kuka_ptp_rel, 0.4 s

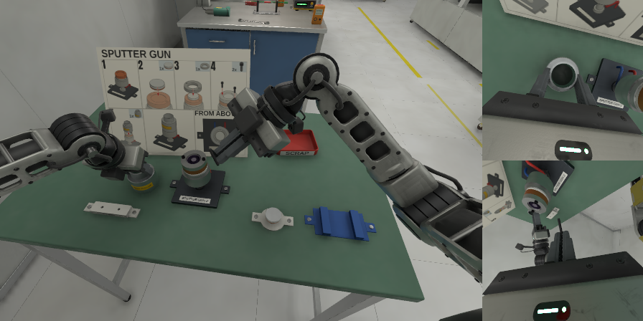R joints 39 28 -30 112 -100 88 119, 411 -38 195, 3 72 -69, -88 -31 -35, 3. L joints 65 43 -79 98 -126 67 42, 531 166 64, 41 -11 -91, -27 -96 -1, 47. Torso joints 471. Base. Head -12 47. Camera 118 -16 493, 67 -14 -73, -21 -98 0

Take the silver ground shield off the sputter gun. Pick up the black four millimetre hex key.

R: GRIP(0.2)
L: PTP_REL {A1 -0.19, A2 0.36, A3 0.16, A4 0.27, A5 0.13, A6 -0.41, A7 -0.01}
L: GRIP(61.6)
